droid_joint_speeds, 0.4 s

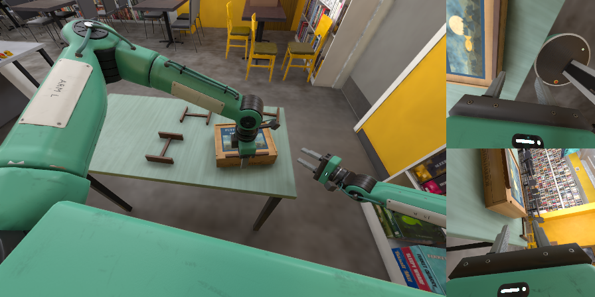R joints 76 65 -116 109 -113 -25 98, 577 -217 109, 60 78 -17, 20 6 98, 45. L joints 103 20 -112 112 95 -70 16, 477 21 161, 0 0 -100, -96 -29 0, 60. Torso joints 657. Base. Camera 129 15 641, 61 14 -78, 22 -98 0

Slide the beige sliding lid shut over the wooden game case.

done
